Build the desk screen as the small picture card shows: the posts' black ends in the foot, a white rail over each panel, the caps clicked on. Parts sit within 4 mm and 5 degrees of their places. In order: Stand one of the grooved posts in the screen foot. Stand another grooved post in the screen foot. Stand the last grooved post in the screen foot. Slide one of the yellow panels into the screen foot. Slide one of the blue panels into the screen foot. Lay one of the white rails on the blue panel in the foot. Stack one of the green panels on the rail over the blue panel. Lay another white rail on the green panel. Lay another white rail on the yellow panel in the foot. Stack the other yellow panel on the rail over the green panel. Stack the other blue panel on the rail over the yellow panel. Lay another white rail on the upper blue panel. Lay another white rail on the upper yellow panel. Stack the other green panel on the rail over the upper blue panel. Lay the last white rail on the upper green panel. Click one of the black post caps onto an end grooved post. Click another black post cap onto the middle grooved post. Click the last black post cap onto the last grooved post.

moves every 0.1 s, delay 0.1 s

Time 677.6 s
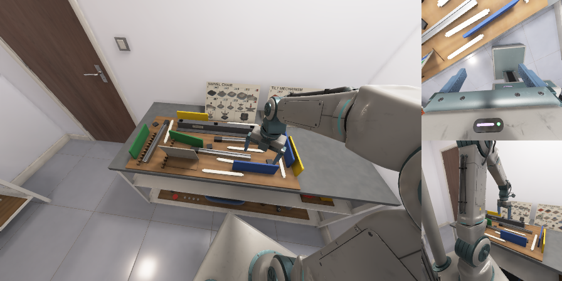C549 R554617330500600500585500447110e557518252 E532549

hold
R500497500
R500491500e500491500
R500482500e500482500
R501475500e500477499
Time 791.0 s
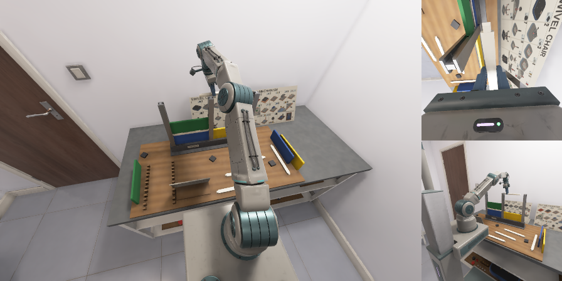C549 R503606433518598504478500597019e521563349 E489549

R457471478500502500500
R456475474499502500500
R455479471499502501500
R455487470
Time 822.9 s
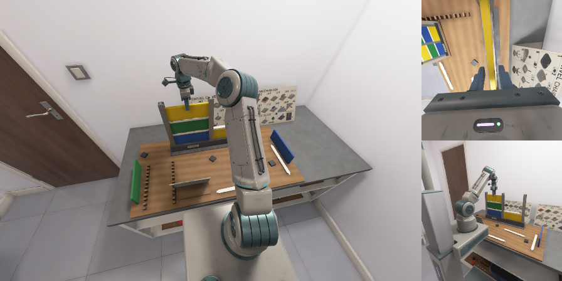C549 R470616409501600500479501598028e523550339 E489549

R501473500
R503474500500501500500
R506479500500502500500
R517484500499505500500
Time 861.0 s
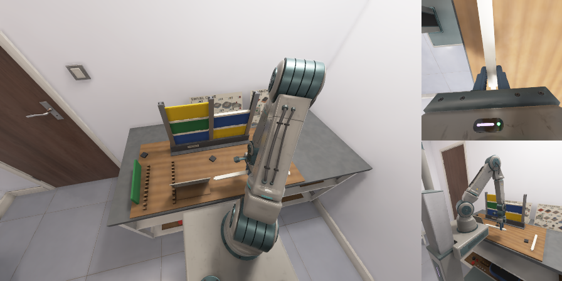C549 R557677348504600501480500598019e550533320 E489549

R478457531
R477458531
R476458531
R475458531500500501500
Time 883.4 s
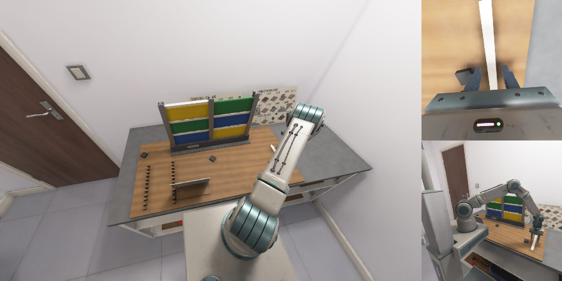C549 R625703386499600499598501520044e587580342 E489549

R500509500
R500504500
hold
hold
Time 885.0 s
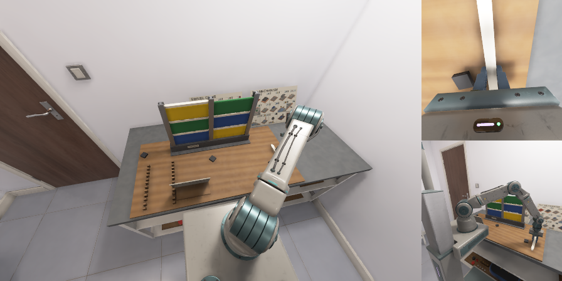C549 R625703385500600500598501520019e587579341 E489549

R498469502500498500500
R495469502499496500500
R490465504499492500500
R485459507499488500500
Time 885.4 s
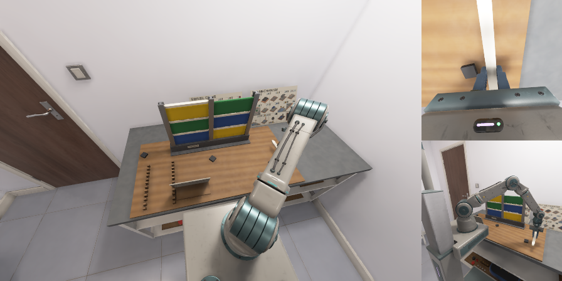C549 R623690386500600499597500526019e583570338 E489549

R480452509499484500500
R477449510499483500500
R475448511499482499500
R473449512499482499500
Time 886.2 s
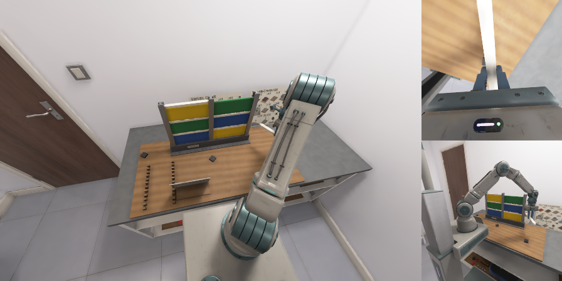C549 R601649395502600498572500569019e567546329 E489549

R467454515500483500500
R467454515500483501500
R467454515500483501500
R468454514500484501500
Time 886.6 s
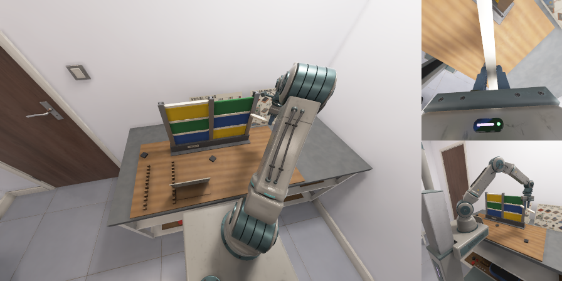C549 R587630401502600498553500585019e560540325 E489549

R468453515500484501500
R467454515500483501500
R465456516500482501500
R462459517500482501500
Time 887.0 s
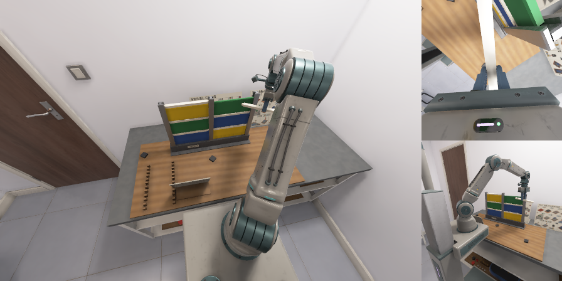C549 R573611407501600499531501595019e555537324 E489549

R459464519501482501500
R456470521501481501500
R453477523500480501500
R452484524500481501500
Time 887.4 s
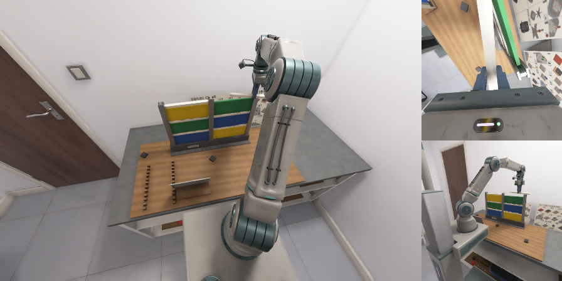C549 R555598415500600500504500600019e550539328 E489549

R456492522500483501500
R462498518500485500500
R472504514500489500500
R481508510500493500500
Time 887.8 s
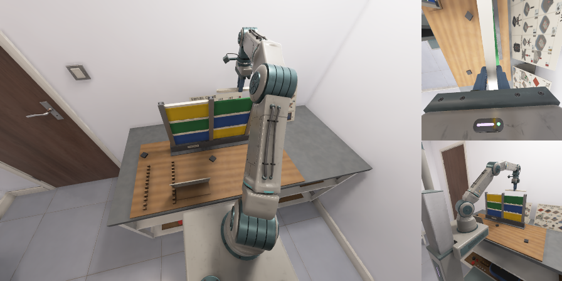C549 R539597423500600499482501598019e544546336 E489549

R491510505
R497509501501499501500
hold
hold
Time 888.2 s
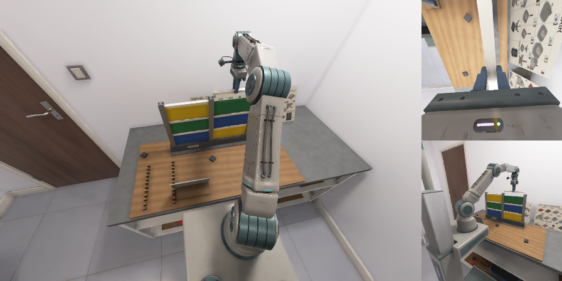C549 R536600424499600500479500598019e543546337 E489549

R500500500
hold
hold
R499501500500500499500
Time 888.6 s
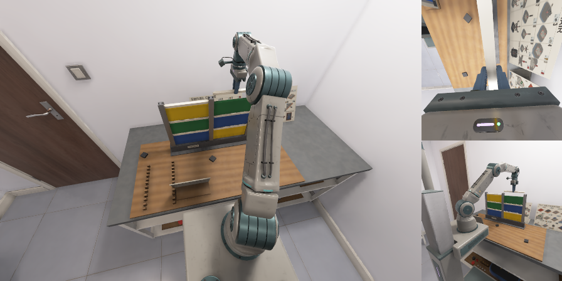C549 R536600424499600500479500598019e543546337 E489549

R498503500
R498506500499500499500
R500509499
R501510500
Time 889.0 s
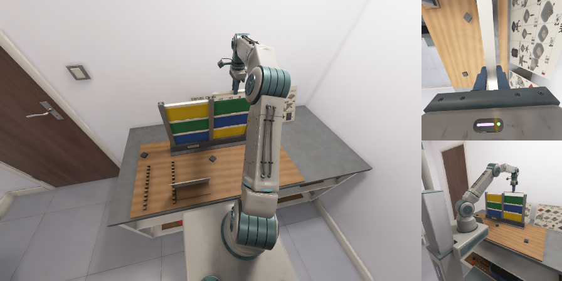C549 R536603424500600499479501598019e543547337 E489549

R500510500
R500510500
R500512499
R500513500
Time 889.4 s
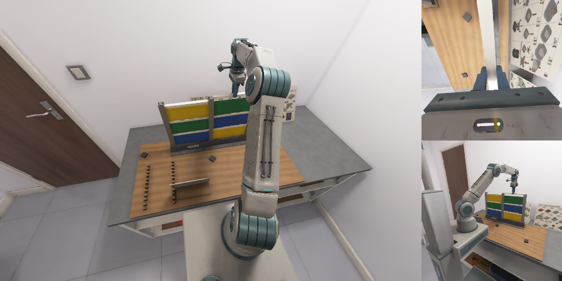C549 R536607424500600499479501598019e543547337 E489549

R500513500
R500511500
R501507500
hold
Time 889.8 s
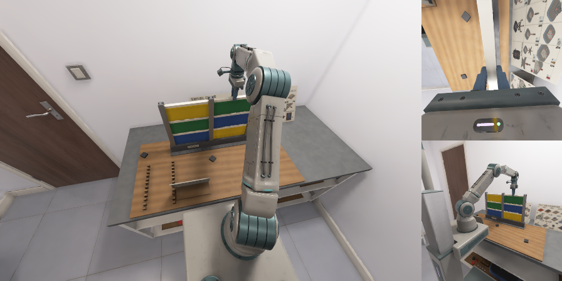C549 R536612424500600499479501598019e544547337 E489549

hold
hold
R500502500500500500517
hold
hold
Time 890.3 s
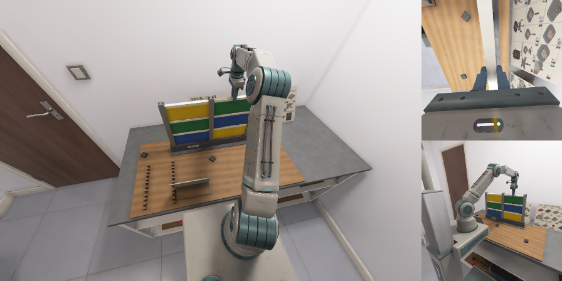C549 R536612424500600499479501598036e544547337 E489549

hold
R500496500
R500491500
R501485499
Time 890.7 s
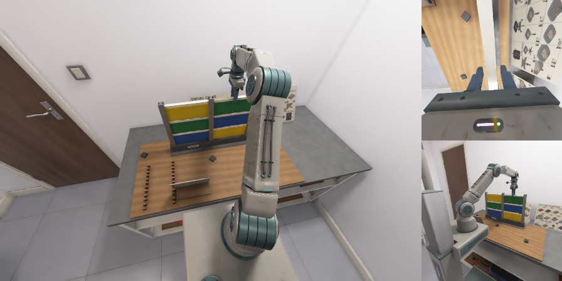C549 R536611424500600499479501598036e544547337 E489549

R502481498
R508480495500499499500
R517484490
R529490483501498498500
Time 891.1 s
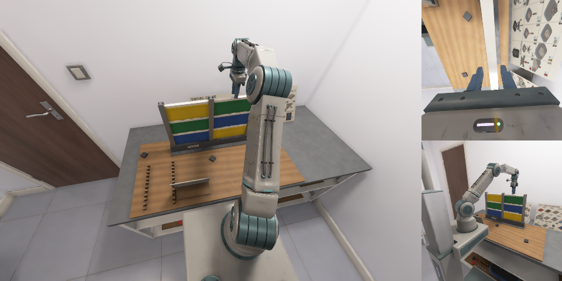C549 R538604423501600499479501598036e545544335 E489549

R540498475501498498500
R545507471500497498526
R546516470500497498500
R545524472500498498500
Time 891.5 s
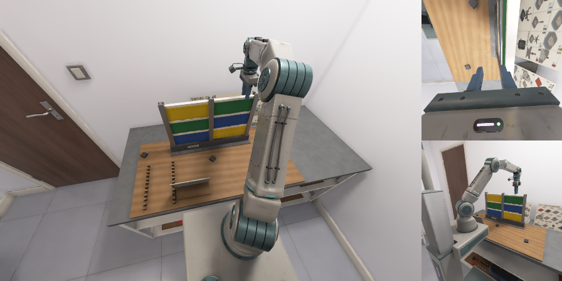C549 R554604413504600500475501597061e551536324 E489549

R543528472501498498500
R540532473501498498500
R539534473500498498500
R538536474500498497500
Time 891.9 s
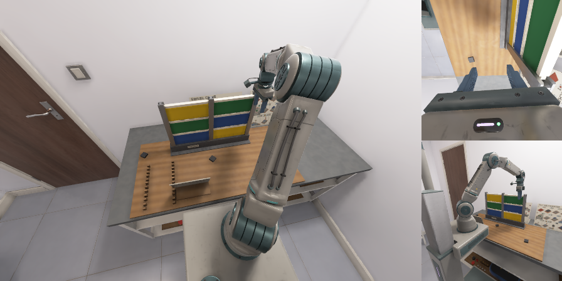C549 R572617402506600502473500596062e556533318 E489549

R538536475501498497500
R537537475501497497500
R536539475501497497500
R534541475501497496500
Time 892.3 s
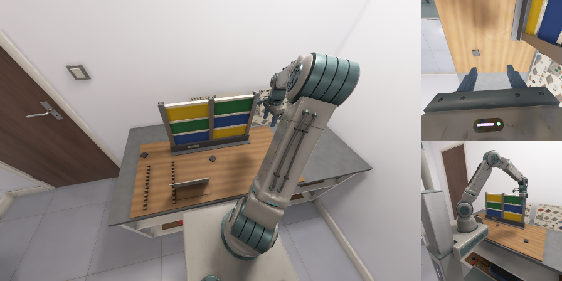C549 R588632392510599503469500595062e562533315 E489549

R533542476501497496500
R531543477501497496500
R529545478502497496500
R526545480502498497500e512513511
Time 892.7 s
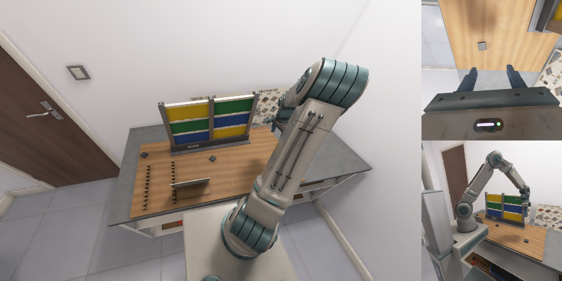C549 R601650382515599505465501594062e568537317 E489549

R521542483501498497500e511515514
R515540489
R508538494
R503541497501500499500
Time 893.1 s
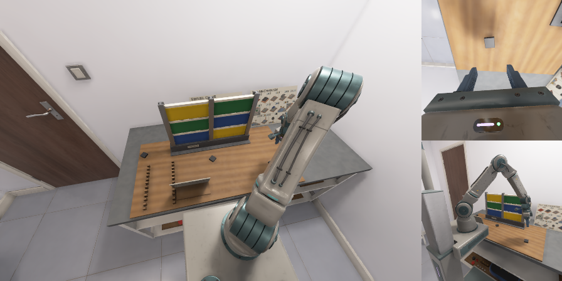C549 R610667376518598507463500593062e573544323 E489549

R500545500
R499546500
R500540500
R500529500
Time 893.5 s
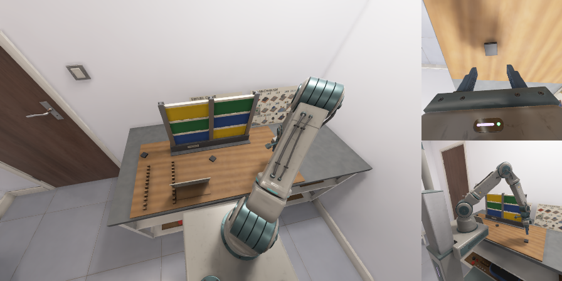C549 R610686376519598507463500593062e576555333 E489549

R500518500
R500509500
R500504500
hold
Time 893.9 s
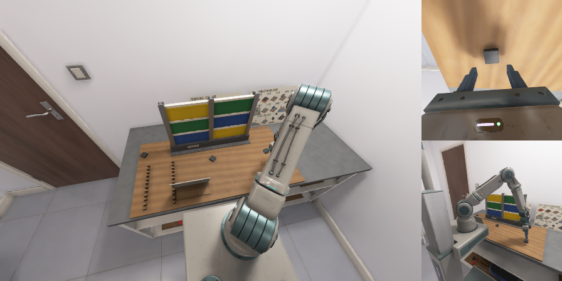C549 R610693376519598508463500593062e576559336 E489549

hold
hold
R500505500
R500511500
R499520500499500500500
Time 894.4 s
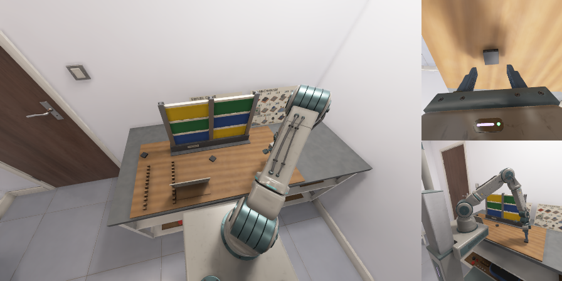C549 R610695376520598508463500593062e577560337 E489549

R499525499
R499524499
R500519500
R500513500
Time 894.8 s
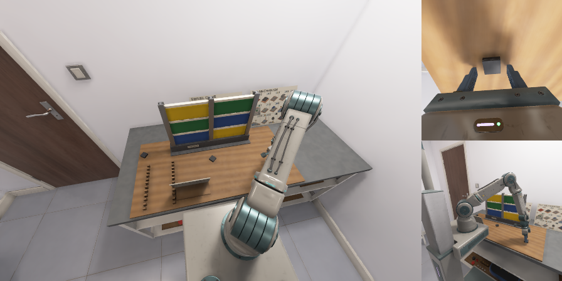C549 R610704376520598507463501593062e577568341 E489549

R500508500
R500504500
hold
hold
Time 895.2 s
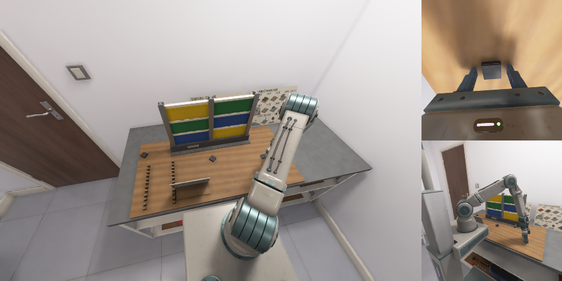C549 R610706376520598507463501593062e577569342 E489549

R500499500500500500460
R500499500500500500460
R500500500500500500460
R500500500500500500490
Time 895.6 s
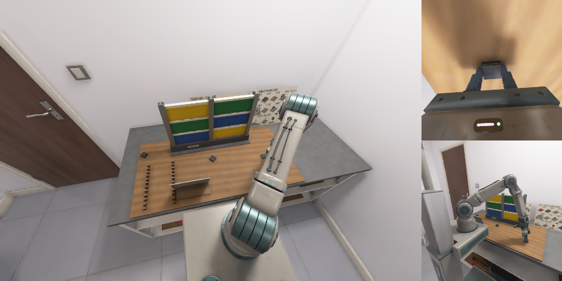C549 R610706376520598507463501593037e577569342 E489549

R500500500500500500490
R500500500500500500490
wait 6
R500496500
R500490500
R500480500
R500471500
R500460500
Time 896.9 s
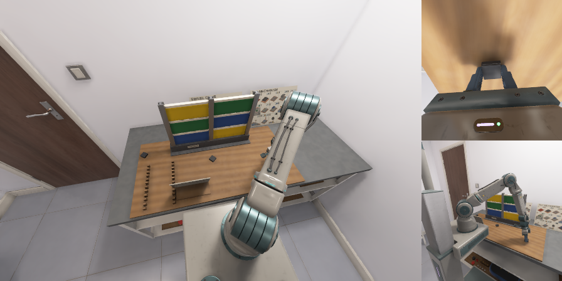C549 R610701376520598507463501593037e577563339 E489549

R500452500
R500446500e493463472
R500443500e491463470
R500442500e491465468
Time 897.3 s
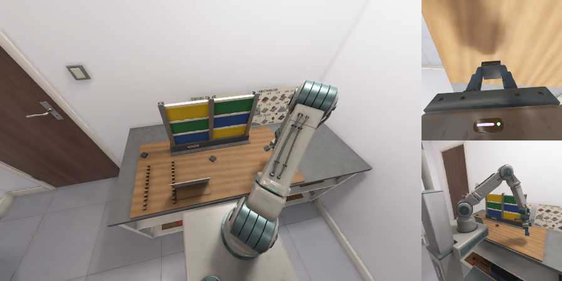C549 R610680376520598507463501593037e574548328 E489549

R500444500e491469469
R500450500e491475473
R500457501e491480478
R499465502500501501500
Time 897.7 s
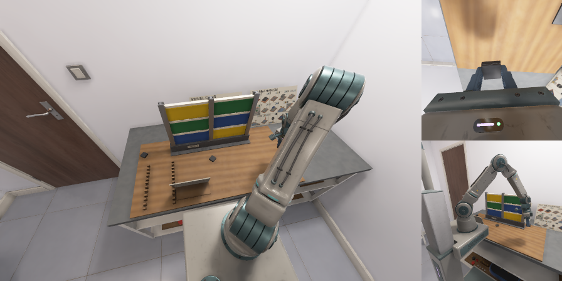C549 R610658376519598507463501593037e570537316 E489549

R497468506500502501500
R495465512500503500500
R491460518500505500500
R488456524500505500500
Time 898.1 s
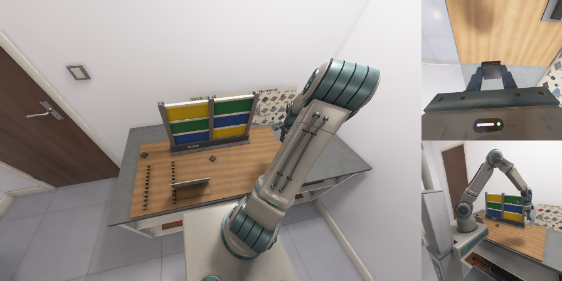C549 R608644379519598507466500594037e566533312 E489549

R486454528500505501500
R484455531500504501500
R482457533499503501500
R479458534500502500500
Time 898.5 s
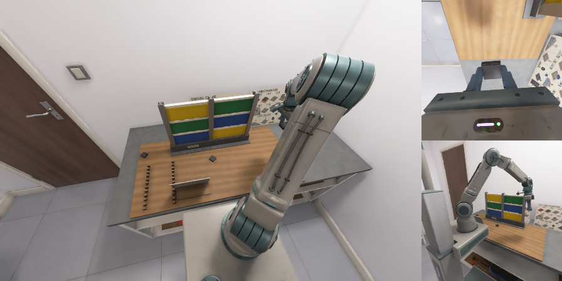C549 R602625390518598505472500596037e562532313 E489549

R478458534500502500500
R477458533500502500500
R476460534500502500500
R474465536
